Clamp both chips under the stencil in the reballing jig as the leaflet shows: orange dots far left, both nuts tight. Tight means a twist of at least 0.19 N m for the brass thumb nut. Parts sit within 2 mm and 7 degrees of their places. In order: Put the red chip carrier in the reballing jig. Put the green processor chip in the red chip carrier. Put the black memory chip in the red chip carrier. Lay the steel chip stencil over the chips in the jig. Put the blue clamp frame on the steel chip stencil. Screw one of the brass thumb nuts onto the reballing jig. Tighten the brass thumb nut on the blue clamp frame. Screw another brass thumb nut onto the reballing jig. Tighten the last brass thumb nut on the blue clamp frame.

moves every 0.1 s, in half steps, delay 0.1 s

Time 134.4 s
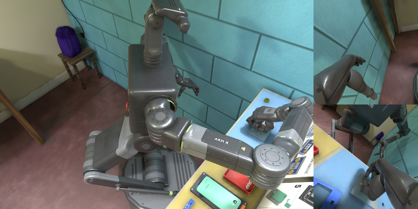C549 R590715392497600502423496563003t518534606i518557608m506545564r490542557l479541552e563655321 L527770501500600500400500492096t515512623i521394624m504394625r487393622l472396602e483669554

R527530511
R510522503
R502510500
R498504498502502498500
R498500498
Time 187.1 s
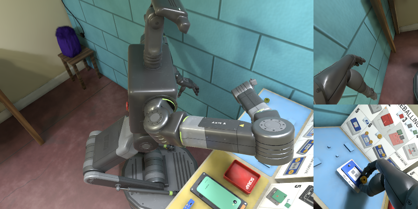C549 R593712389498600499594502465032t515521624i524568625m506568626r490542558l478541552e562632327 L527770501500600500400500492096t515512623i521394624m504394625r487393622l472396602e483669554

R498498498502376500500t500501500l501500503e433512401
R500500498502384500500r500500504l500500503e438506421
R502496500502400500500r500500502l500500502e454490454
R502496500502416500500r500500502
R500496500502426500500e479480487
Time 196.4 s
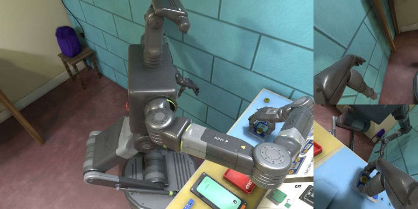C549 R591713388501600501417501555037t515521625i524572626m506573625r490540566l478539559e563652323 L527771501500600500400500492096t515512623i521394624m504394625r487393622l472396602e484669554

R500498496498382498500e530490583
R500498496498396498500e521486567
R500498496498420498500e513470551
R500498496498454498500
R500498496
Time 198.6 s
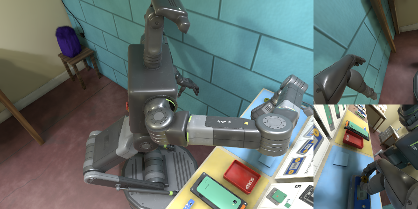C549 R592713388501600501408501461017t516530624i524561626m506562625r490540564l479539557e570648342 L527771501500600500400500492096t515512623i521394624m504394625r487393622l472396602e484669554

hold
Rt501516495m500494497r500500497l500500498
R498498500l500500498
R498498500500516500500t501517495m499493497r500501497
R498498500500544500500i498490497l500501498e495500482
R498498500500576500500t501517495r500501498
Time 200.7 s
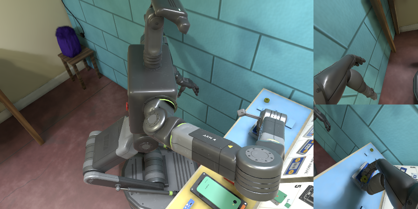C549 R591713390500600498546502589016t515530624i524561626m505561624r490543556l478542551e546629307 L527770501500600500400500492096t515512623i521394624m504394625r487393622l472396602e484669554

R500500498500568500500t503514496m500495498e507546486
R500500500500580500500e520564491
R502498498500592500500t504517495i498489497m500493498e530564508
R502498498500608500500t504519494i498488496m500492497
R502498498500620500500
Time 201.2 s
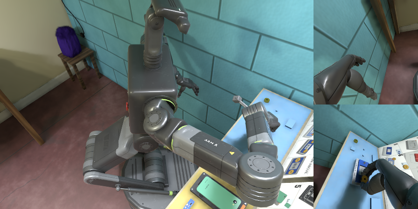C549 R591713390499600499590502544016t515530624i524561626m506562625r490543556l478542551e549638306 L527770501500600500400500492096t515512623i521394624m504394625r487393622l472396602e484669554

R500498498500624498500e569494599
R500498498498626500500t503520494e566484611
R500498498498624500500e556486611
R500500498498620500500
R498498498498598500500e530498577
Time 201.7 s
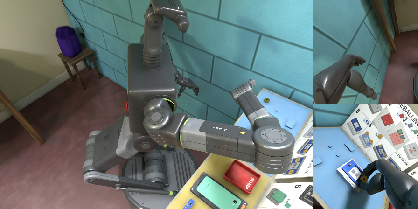C549 R592713390499600501585502447016t515530624i525560626m506561625r490543556l478542551e564639327 L527771501500600500400500492096t515512623i521394624m504394625r487393622l472396602e484668554

R498498498498570502500e517486557
R498498498500538502500t504519494
Rt503511497i498493498m500496499
R498498496500498500500t501503500i500498500m500499500
R500498498500488500500t500499500i500501500m500501500
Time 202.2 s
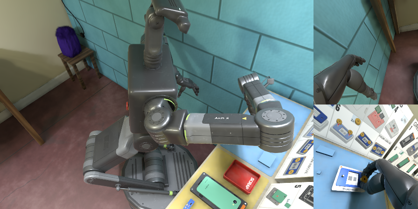C549 R592713389499600501547501412016t515530624i525560626m506561625r490543556l478542551e568638339 L527771501500600500400500492096t515512623i521394624m504394625r487393622l472396602e484669554

R500500498500468500500t500499500i500501500m500501500e493490486
R500500498500444500500t500499499i500502499m500502499
R500498498500412500500t500498500i500502500m500502500e473482439
R500496498500390500500t499494500i500509500m500507500r500499502l500499501
R498498498500378500500t499492500i499510500m500508501r500498506l500500503
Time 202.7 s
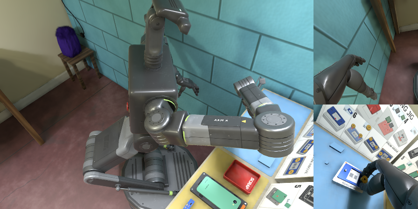C549 R593713389499600500575501434022t515526624i525563625m506564625r490543556l478542551e565635333 L527770501500600500400500492096t515512623i521394624m504394625r487393622l472396602e484669554

R496502498500376500500t500495499r500499504l500499504e440506393 Le502504500
R498500500502376500500t500498500m500503500r500497504l501497504
R498498500502380500500t500501500r500498504l501498505e433506413
R500496498502396500500r500499505e445496437
R500498498502410500500e462482468
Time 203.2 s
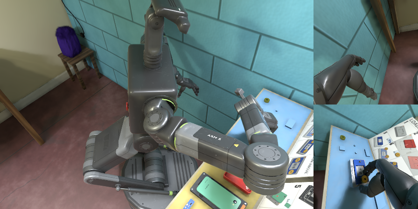C549 R591713390498600498596502528037t515520624i524573625m506572625r490540563l478539557e552636310 L527770501500600500400500492096t515512623i521394624m504394625r487393622l472396602e484668554

R500498500502420500500l500500501
R502498500502428500500
R502498500502434500500e493510488
R502498498502438500500e501542486
R500500498502436500500e505564484
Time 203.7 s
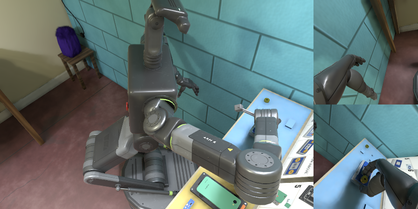C549 R591713390500600498558502582037t515521624i524573625m506572625r490540566l478539559e546633305 L527770501500600500400500492096t515512623i521394624m504394625r487393622l472396602e484668554

R500500498500430500500
R500500500502420500500
R500496502502414500500
R498498500502400500500e544538542
R498498500500386500500
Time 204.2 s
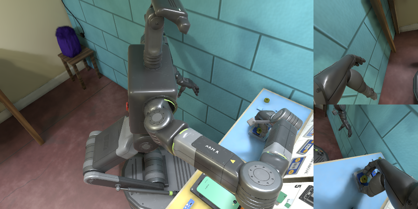C549 R591713389500600498508501600037t515521624i524573625m506572625r490540566l478539559e550647305 L527770501500600500400500492096t515512623i521394624m504394625r487393622l472396602e484668554

R498498500500378500500e564520581
R498500500500376500500
R500498500500376500500e557506597
R500498498498376500500
R500498498498376498500e541492596
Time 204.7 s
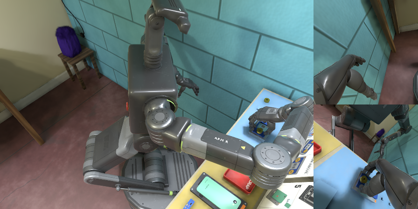C549 R591713389501600501417500556037t515521624i524573625m506572625r490540566l478539559e564652323 L527770501500600500400500492096t515512623i521394624m504394625r487393622l472396602e484668554

R498500496498380498500
R500498496498396498500e519482565
R500498496498420498500e513472551
R500498496498452498500
hold
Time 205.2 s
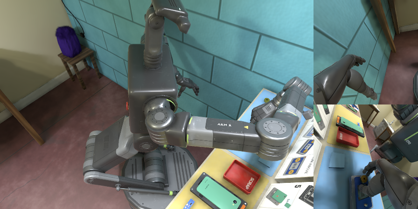C549 R591713389500600502403501475037t515521624i524573625m506572625r490540566l478539559e570649340 L527771501500600500400500492096t515512623i521394624m504394625r487393622l472396602e484668554

hold
hold
hold
Ri500499500
R498498496t500505500i500495500m500495500
hold
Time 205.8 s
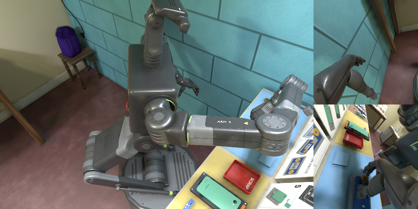C549 R592713388501600501408501461036t515521624i524572625m506572625r490540566l478539559e571648342 L527771501500600500400500492096t515512623i521394624m504394625r487393622l472396602e484668554

Rt500505500i500495500m501495500
Rt500504500i500494500m501495500
Rt500504500m500495500
R498498498500504500500t500504500i500494500m500495500
R498498498500528500500t500499500i500494500m500495500e497496490
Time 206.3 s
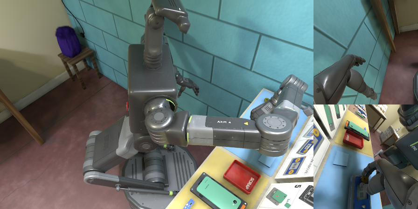C549 R592713388501600501408501461021t515528625i524564626m506564625r490540566l478539559e570648342 L527771501500600500400500492096t515512623i521394624m504394625r487393622l472396602e484668554

R498498498500556500500i500494500m500500499
R500498498500590500500t501509498i499497499m500497498r500500499
R500498500500610500500t501517496i498494497m499493497r500500497l501501498e476506431
R500498500502620500500t502519495i498493496m499492497
R498498500502622500500t501513496i498493497r500500497l501501497e457494408
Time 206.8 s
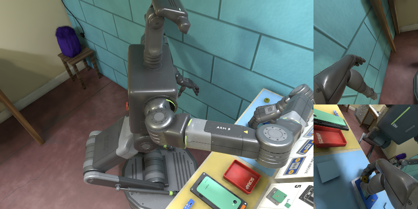C549 R591713388501600500403501523017t515530624i524561625m506562625r490540564l479540558e568649333 L527770501500600500400500492096t515512623i521394624m504394625r487393622l472396602e484668554

R498498500502624500500r500500497
R498498498500624500500l500500498e441484407
R500498498500624500500t501514496i499492498r500500497l500500498
R500498498502620498500t501516495i499491497l500500498e438468429
R500498498502608498500t502517495i499490497m500491497r500501497l500501498
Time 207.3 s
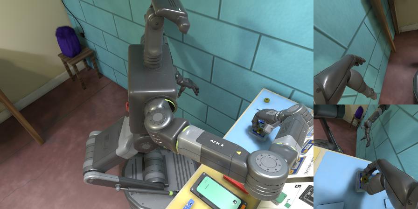C549 R590713389501600498461502592016t515530624i524561625m506562625r490540561l479540555e556646312 L527771501500600500400500492096t515512623i521394624m504394625r487393622l472396602e484669554

R500498498502592498500t502518494r500501497l500501498
R502498498500582500500l500501498e474440493
R502498498500572500500m500490496r500501498l500501498
R500498498500564500500
R500500498500558500500e493456510
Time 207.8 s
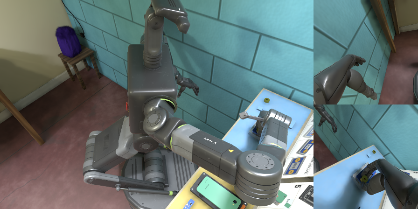C549 R591713389500600498542502591016t515531624i525561625m506562625r490541556l478542551e547634305 L527770501500600500400500492096t515512623i521394624m504394625r487393622l472396602e484668554

R500500498500556500500r500502499e498494500
R500500498500562500500e503534488
R500500496500576500500e511558485
R502500496500586500500e524570497 Le502500500
R502500496500600500500 Le496500500
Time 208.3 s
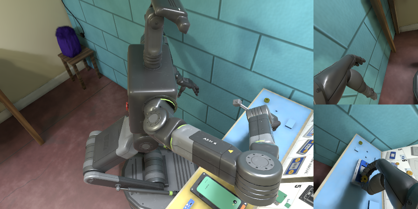C549 R591713390499600499582502557016t514531624i525561625m506562625r490543555l478542551e546634305 L527770501500600500400500492096t515512623i521394624m504394625r487393622l472396602e484668554

R502500496500612500500
R502500496498622500500
R500500498498624500500
R500498496498626500500e564496613
R500498496498626500500e552494605
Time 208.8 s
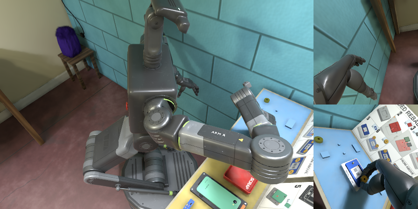C549 R592713390498600500594502465016t515530624i525560625m506561625r490543555l478542551e560640319 L527771501500600500400500492096t515512623i521394624m504394625r487393622l472396602e484669554

R500498496498608500500
R498500496498586500500e521488565
R498500496500552500500
R498498496500524500500t502517495i497492497m500492497
R498500496500504500500t501508498i499496499m500497499
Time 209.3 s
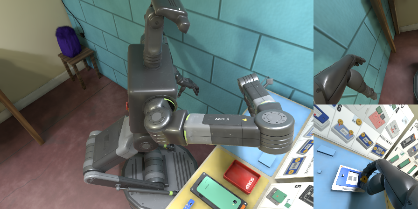C549 R592713389499600501548501412016t515530624i525560625m506561625r490543555l478542551e568639338 L527771501500600500400500492096t515512623i521394624m504394625r487393622l472396602e484669554

R498500496500494500500t500499500i501500500m500501500
R498500498500478500500i501501500e496490492
R498500498500456500500t500499500i500502500m500502500
R500498498500426500500t500499500i499502500m500502500
R500498498500400500500t500497500i500504500m500504500e468486428
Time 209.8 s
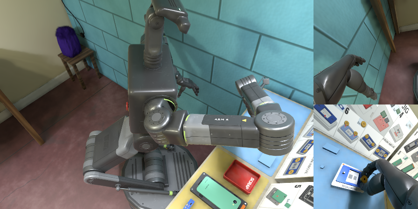C549 R592713389499600500563501423021t515527624i525562625m506563625r490543555l478542551e567637336 L527771501500600500400500492096t515512623i521394624m504394625r487393622l472396602e484669554

R500498498500384500500t499492500i500510500m500510500r500498504l500498504
R498498498502378500500t500491500r500499503l500499503e443498399
R498496498502376500500t500494500i499508500m500505500r500498506l501498505
R498498498502376500500t501500500m500501500l500500503e429506402
R500498498502386500500i499501500l500500503
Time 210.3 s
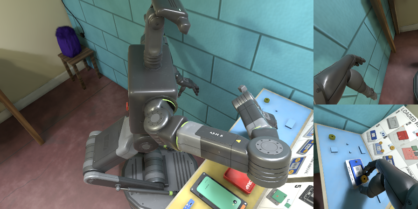C549 R592713389498600499600502509039t515518624i524573625m506572625r490541561l478540555e556636315 L527770501500600500400500492096t515512623i521394624m504394625r487393622l472396602e484669554

R500498500502402500500i500499500r500500502l500500502e453488452
R500498500502416500500t500501500i500499500r500500502
R500498500502424500500r500500502l501500501e482476491
R502498500502432500500r500500502l501500501
R504496500502436498500r500500502e497524488
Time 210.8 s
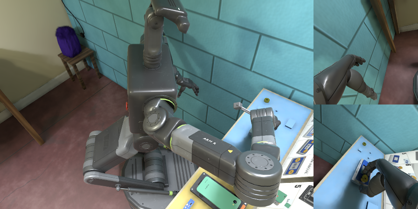C549 R591714389499600498566503575037t515520624i524573625m506572625r490541564l479540558e546634305 L527771501500600500400500492096t515512623i521394624m504394625r487393622l472396602e484669554

R502496500502438498500l500499501e501556482
R500500498502434500500
R498500498500426500500
R498496500500420500500
R498498500500406500500
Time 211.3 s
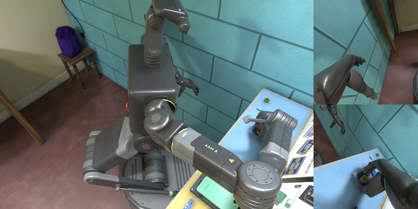C549 R591713389500600498516502599037t515521624i524573625m506572625r490540566l479539559e547643303 L527770501500600500400500492096t515512623i521394624m504394625r487393622l472396602e484669554

R498498500502392500500
R498498500502382500500e560528569
R500498500500376500500
R500498500500376500500e563504599
R498500500498376500500
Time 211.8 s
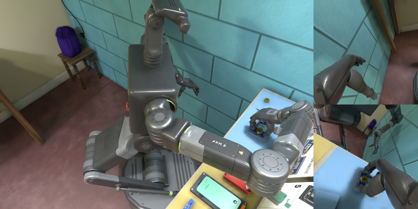C549 R591713388502600500430501572037t515521624i524573625m506572625r490540566l478539559e559652315 L527770501500600500400500492096t515512623i521394624m504394625r487393622l472396602e484669554

R498498500498376500500e547498600
R498500498498376498500
R500500496498388498500e526490575
R500498496498406498500e517472561
R500498496498438498500e508466540
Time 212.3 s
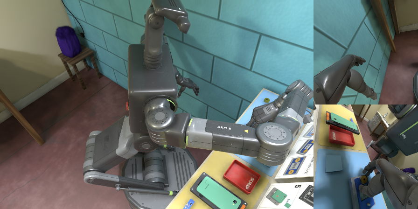C549 R591713388500600502402501481037t515521624i524573625m506572625r490540566l479539559e569652336 L527771501500600500400500492096t515512623i521394624m504394625r487393622l472396602e484669554

R500498496498470498500
hold
hold
R500498498500500500500
hold
hold
